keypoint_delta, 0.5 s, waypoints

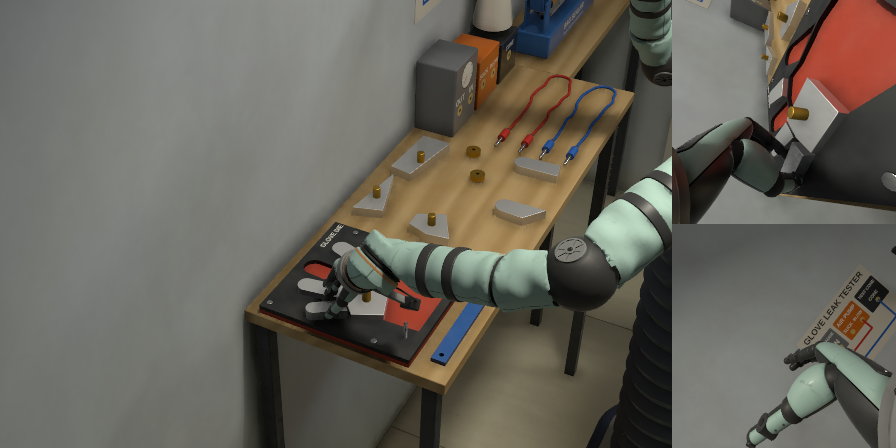R 293 614 1603, -90 -17 -41, -42 5 91, 81, tips 13 -10 103, 18 89 104, 3 89 105. L -32 1064 1200, -46 89 -2, 8 2 -100, 12, tips 13 -21 104, 13 -54 105, 5 -38 53. Base. Camera 1096, -1 60 80, 100 2 0

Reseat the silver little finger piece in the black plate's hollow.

R500500500 L501504500499500511501500487t500499499i500501500m500500500
